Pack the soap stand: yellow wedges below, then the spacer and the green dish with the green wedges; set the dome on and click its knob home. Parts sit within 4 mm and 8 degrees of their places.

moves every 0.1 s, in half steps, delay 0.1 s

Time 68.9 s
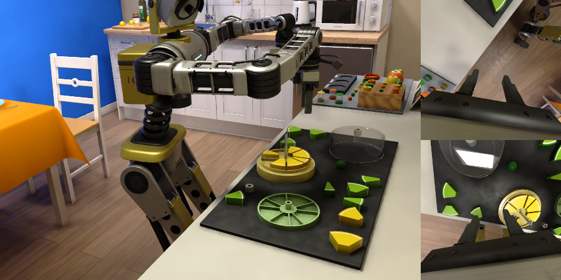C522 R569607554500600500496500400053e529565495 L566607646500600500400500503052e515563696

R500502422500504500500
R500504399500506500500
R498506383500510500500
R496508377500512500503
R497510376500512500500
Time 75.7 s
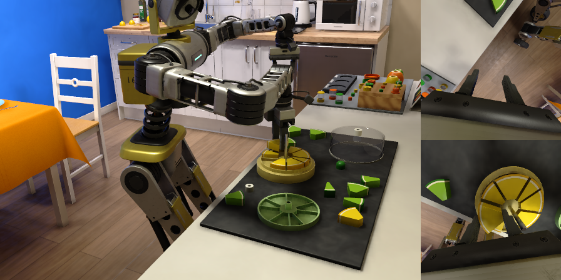C522 R547630541500600500524500403048e518574475 L566607646500600500400500503052e515563696

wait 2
R500508500
R502516499
R502518499
R500516500
R498514501
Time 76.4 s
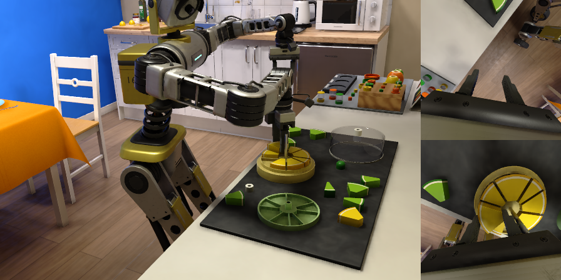C522 R547633541500600500524500403048e517576475 L566607646500600500400500503052e515563696

R500512500
R500510500
R500508500
R500504500
hold
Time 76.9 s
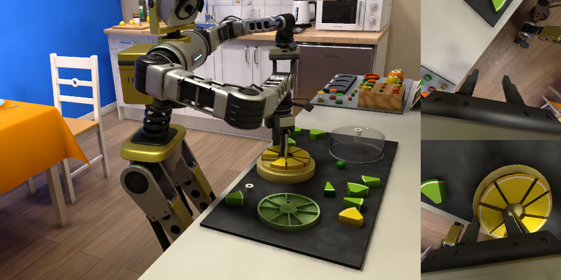C522 R547636541500600500524500403048e517577475 L566607646500600500400500503052e515563696

hold
R500500500500500500510
R500500500500500500505
hold
hold
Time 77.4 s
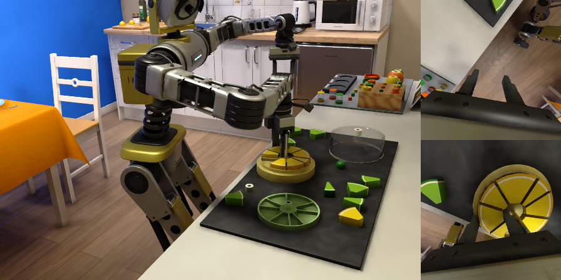C522 R547636541500600500524500403053e517577475 L566607646500600500400500503052e515563696

R500488500
R500466503
R499434506
R498406507
R500396500
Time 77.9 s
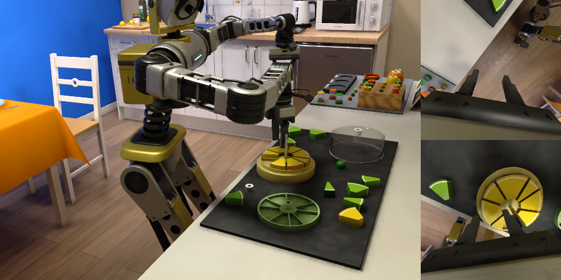C522 R547623542500600500524500403053e518571475 L566607646500600500400500503052e515563696

R506408488
R518432458498498501500
R531454420500494500500
R539472394500490500500
R543486383500486500500
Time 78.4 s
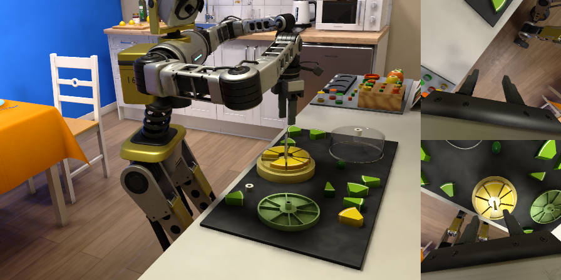C522 R553606527500600500528500404053e512563468 L566607646500600500400500503052e515563696

R546496380500486500506
R547504378500486500500
R547510378498486501510
R545516379497486500500
R545524382499484498500
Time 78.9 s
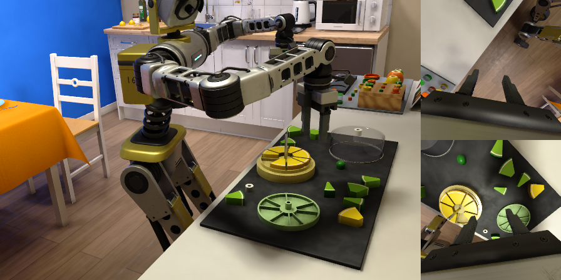C522 R566607494499600500540501408064e503564460 L566607646500600500400500503052e515563696

R545532382499484498500
R544544387499486498500
R542558394499486498500
R536574409499488498500
R527588434499490498500
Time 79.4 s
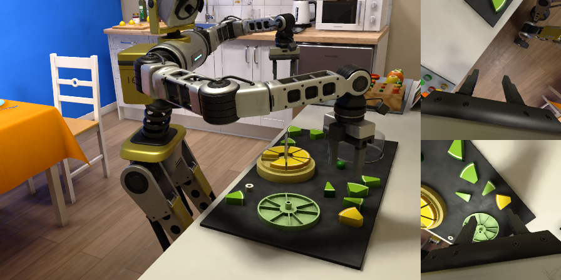C522 R576620465500600501552501414064e504569461 L566607646500600500400500503052e515563696

R517586459497494500500
R508566484
R504542499
R502522503
R501510502
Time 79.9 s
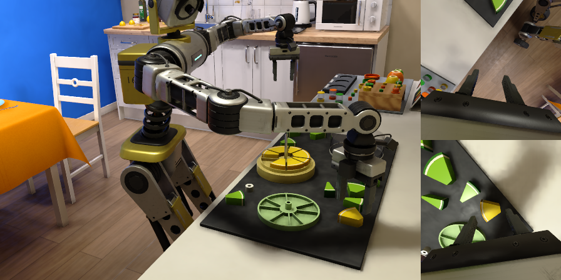C522 R579635460500600500554500416064e507575464 L566607646500600500400500503052e515563696

hold
hold
hold
R500512500
R500526500
R500532500
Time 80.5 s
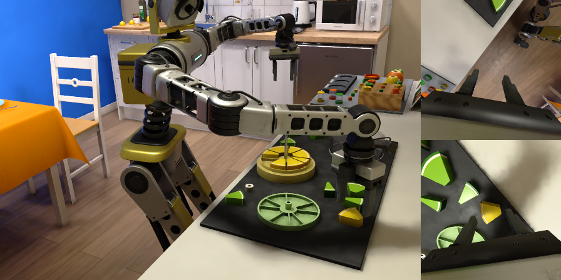C522 R579638460500600500554500416064e507576464 L566607646500600500400500503052e515563696

R500528500
R500520500
R500512500
R500506500
R500504500500500500460
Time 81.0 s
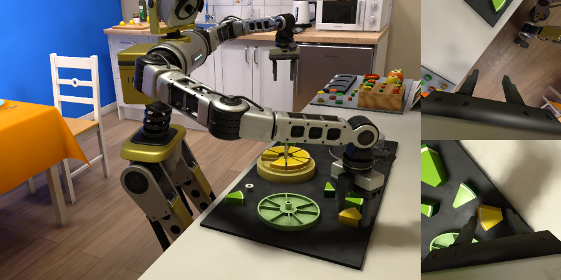C522 R579643459500600500554500416064e507578465 L566607646500600500400500503052e515563696

R500502500500500500460
R500500500500500500460
R500500500500500500490
R500496500500500500490
R500476500500498500490
R498452504500496500500
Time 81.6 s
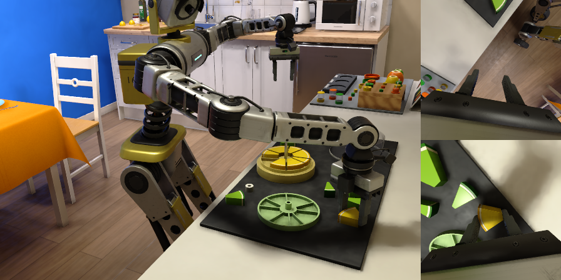C522 R579642459500600500554500416048e507577465 L566607646500600500400500503052e515563696

R489424521500484500500
R477408538500470500500
R461410561501458502500
R450422582501448502500
R441440597501444502500
